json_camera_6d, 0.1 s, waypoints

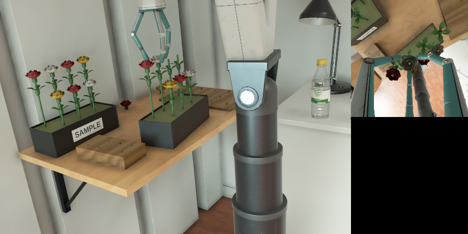R -56 -188 1201, 10 93 35, 99 -4 -16, 54, tips 0 -33 199, 29 17 199, -29 16 199. Base. Camera 498, -10 -93 -35
{"arm": {"position": [-0.056, -0.188, 1.201], "rotation": [0.139, -0.358, 0.923, 0.985, -0.042, -0.165], "gripper": 0.054, "thumb": [0.000, -0.033, 0.199], "index": [0.029, 0.017, 0.199], "middle": [-0.029, 0.016, 0.199]}, "base": [0.000, 0.000, 0.000]}

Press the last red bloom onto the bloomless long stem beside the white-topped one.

{"arm": {"position": [-0.056, -0.188, 1.201], "rotation": [0.140, -0.355, 0.924, 0.986, -0.036, -0.163], "gripper": 0.056, "thumb": [0.000, -0.034, 0.199], "index": [0.030, 0.017, 0.199], "middle": [-0.029, 0.017, 0.199]}, "base": [0.000, 0.000, 0.000]}
